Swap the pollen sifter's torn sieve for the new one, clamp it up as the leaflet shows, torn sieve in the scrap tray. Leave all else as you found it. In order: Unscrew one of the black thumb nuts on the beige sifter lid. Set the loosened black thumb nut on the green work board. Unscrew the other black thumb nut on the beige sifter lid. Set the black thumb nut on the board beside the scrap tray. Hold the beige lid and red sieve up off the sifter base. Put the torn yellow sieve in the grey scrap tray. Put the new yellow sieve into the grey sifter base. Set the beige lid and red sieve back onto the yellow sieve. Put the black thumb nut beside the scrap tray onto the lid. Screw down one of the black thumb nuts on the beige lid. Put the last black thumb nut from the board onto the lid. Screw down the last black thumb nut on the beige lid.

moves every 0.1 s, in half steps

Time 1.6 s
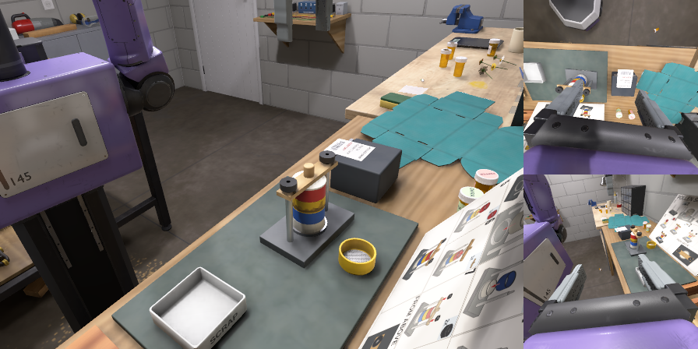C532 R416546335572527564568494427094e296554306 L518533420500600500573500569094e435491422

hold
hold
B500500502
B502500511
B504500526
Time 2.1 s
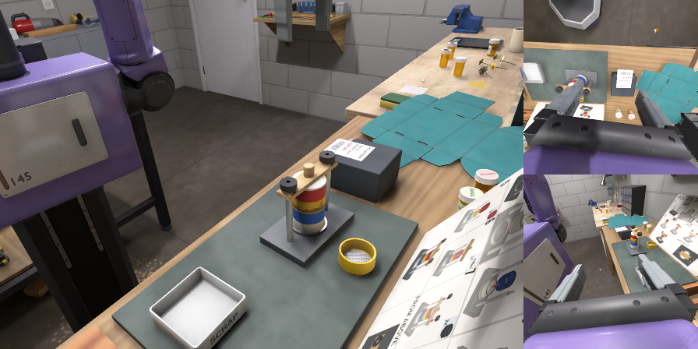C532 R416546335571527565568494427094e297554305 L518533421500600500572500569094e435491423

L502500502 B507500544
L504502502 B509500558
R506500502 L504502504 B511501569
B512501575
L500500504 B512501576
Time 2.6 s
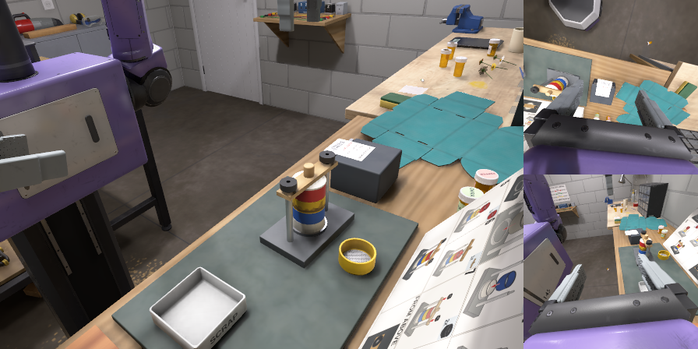C532 R436546342557527578582494442094e324553289 L518533447500600500557500582094e437491433

B512501572
B511501565
B509500554
B506500539
L498498498 B504500523
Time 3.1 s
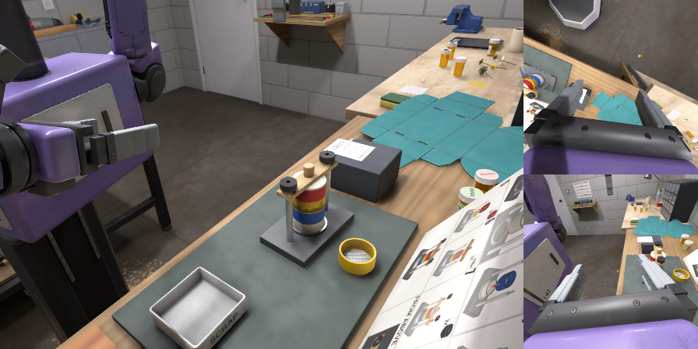C532 R454546354539527588592495461094e356553278 L513533473500600500539500592094e436491442

R494500498 L498498496
hold
hold
hold
hold
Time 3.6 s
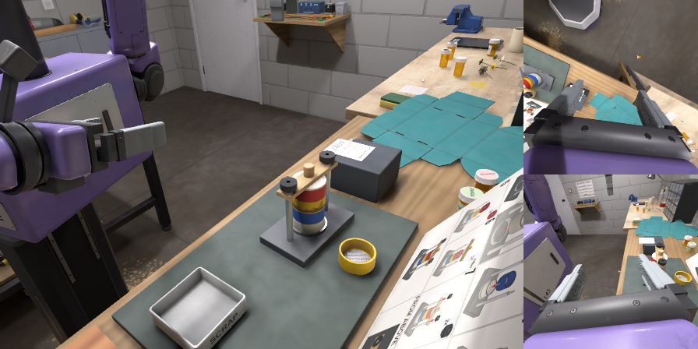C532 R455546354538527589592494462094e358554278 L512533474500600500537500593094e436491443

hold
R506504500495506514460 L503512470500516500460
R512510500493512528460 L507522438500532500460
R518512501490520540460 L512532412500546500460
R522514501490524544482 L512534404500550500479
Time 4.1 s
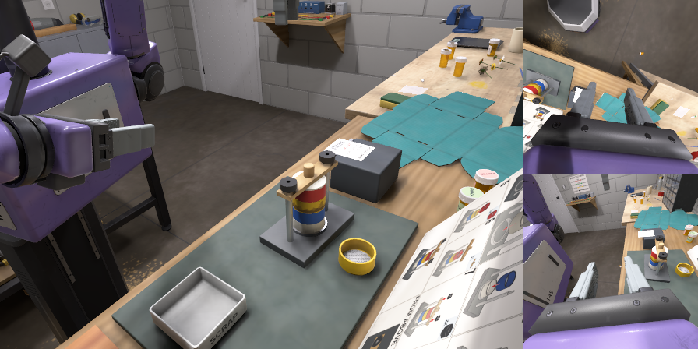C532 R456547355539534586591504458049e360551278 L513536467500600500549500587052e435492440

R522514501488526544500 L514536404500550500500
R522514503488526542500 L512536404500550500500e491504488
R520516503488528542500 L512536404500550500500e494502492
R520516503488530540500 L512536404498550500500e496498502
R520516503488532538500 L512536404498550500500e502498506
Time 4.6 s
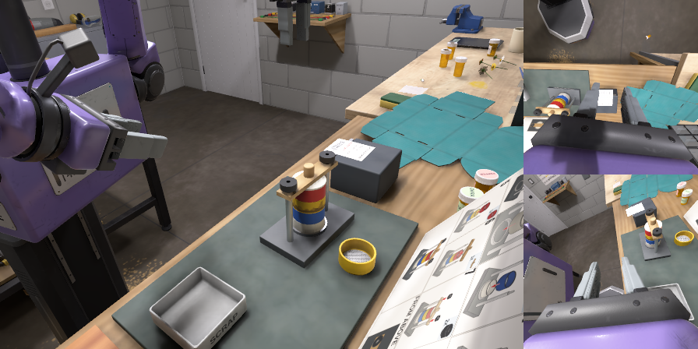C532 R461550355541552575577525441040e365543278 L516543448500600501576499565040e433492437

R522514501489534536500 L512536404498550500500e507496512
R522514503491536536500 L512536404500552500500e513494523
R522514503491538534500 L512534404500552500500e521494527
R520514503489538532500 L512534402498552500500
R520516501489540532500 L512534402498550500500
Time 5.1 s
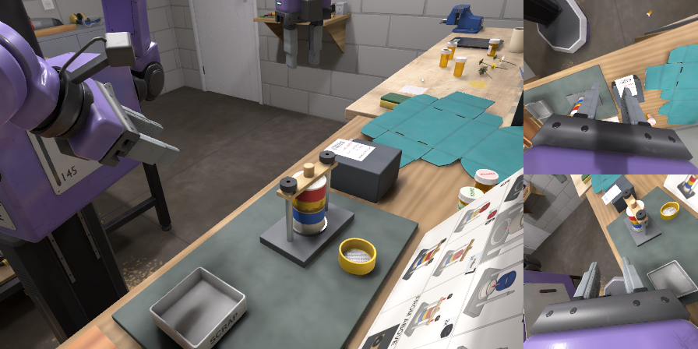C532 R465553356543568560552536423040e371533281 L519550429500600501594500534040e436492440

R520514501489540530500 L512536402498550500500e534508499
R520514501491542528500 L512536402500550500500e538512498
R522514503489542526500 L512536404498550500500
R522516503489544524500 L512536404498550500500
R522514503489546522500e533452531 L510536404498550500500e547522488
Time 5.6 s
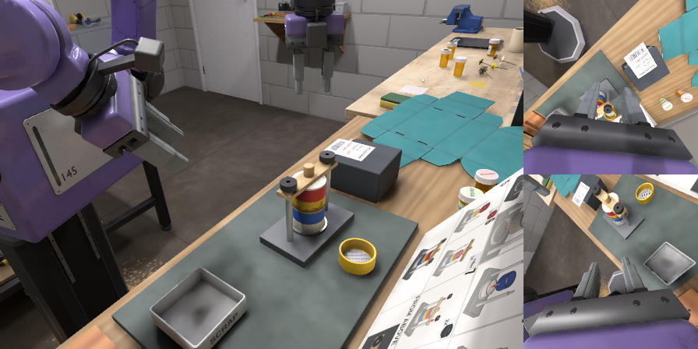C532 R469556356543580542521537409040e376522286 L521557409500600500600500500040e444494439

R520514501489546520500e535456529 L512536404500550500500e549524486
R520516501489546518500 L512536402498550500500e549530480
R520516503489546516500 L512536404498550500500e545534470
R522516503489548514500 L512540410498548500500
R520516503490548512500e534456543 L509538422498542498500
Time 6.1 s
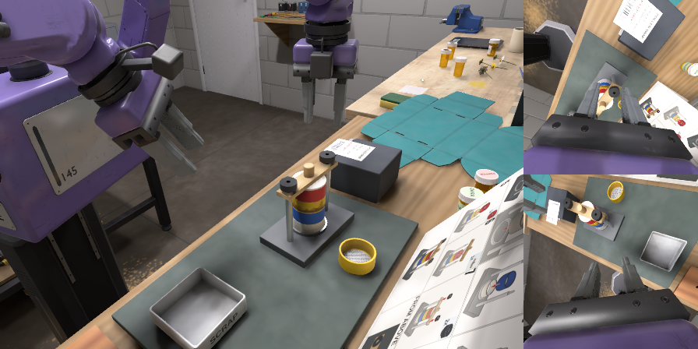C532 R473559356543588522486530406040e383512293 L524565390499600500594501465040e454501434

R520520503490548510500e538466540 L506530446500528498500
R518520503490544508500e537472536
R514516501494532504500
R506508502496518502500
hold
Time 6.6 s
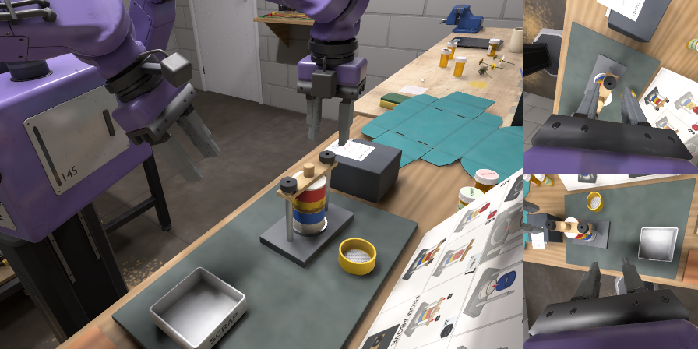C532 R477563357542591505460524412040e389507300 L525568383500600500589500454040e456504431

hold
hold
hold
L500522502e508500508
R500500500 L500542504e513502513
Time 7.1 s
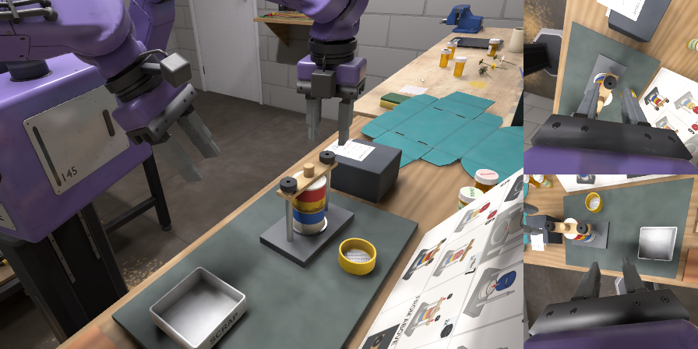C532 R477563357542591505459523412040e389506300 L525568383500600500589500454040e456504431

L500554504
L500548504
L500538502
L498526500
L500516500
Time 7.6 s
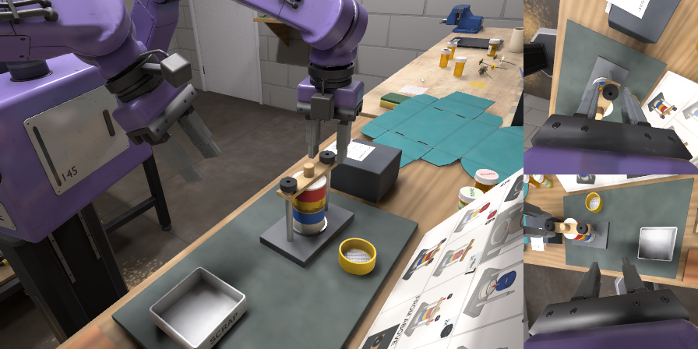C532 R477563357542591505459523412040e389507300 L525578384500600500589500454040e459505432

hold
hold
L500500500498500500479
hold
hold
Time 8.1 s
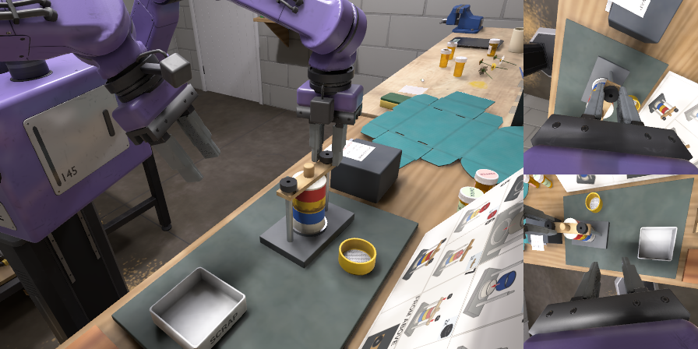C532 R477563357542591505459523412040e389507300 L525579384500600500589500454026e459505432

L500498500500500500500
hold
L500498500500500500492
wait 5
L500496500
hold
hold
L500496500500456500500
L500496500500414500500e494500492
L500496500500376500500e498500496
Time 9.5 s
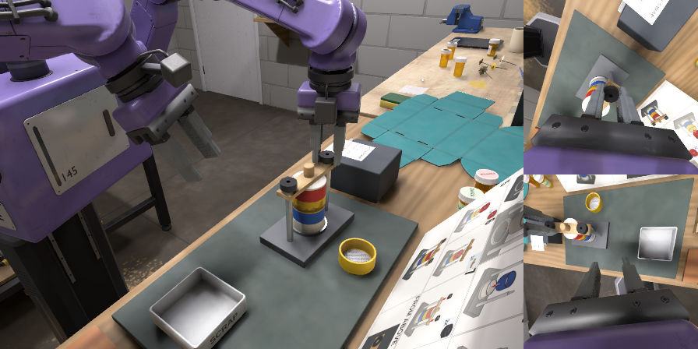C532 R477563357542591505459523412040e389507300 L525579384500600500598500478026e458505431

L500496500500364500500e504500502
L500496500500360500500
L500496500500360500500e500500498
L500496500500358500500e500500500
L500496500500358500500e504500504
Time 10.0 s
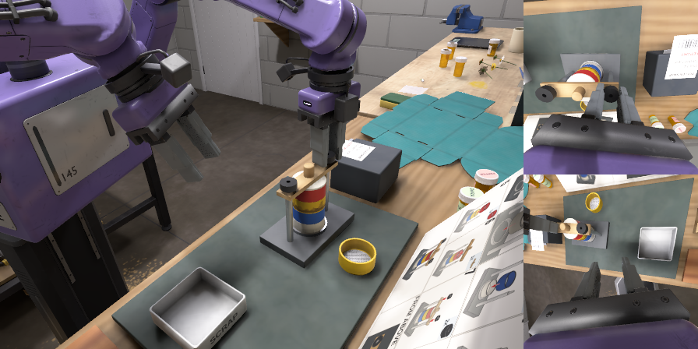C532 R477563357542591505459523412040e389507300 L525579384500600500573500568026e458505431

L500496500500358500500e502500502
L500496500500360500500e504500502
L500496500500360500500e504500504
L500496500500360500500
L500496500500360500500e500500498
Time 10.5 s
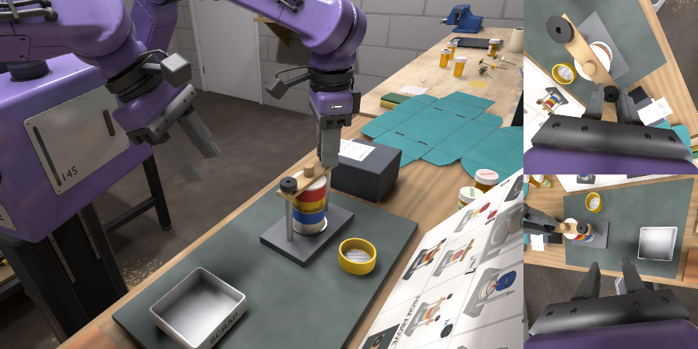C532 R477563357542591505459523412040e389507300 L525579384500600500484500599026e458505431

L500496500500360500500e500500500
L500496500500358500500e504500504
L500496500500358500500e502500502
L500496500500358500500e502500502
L500496500500360500500
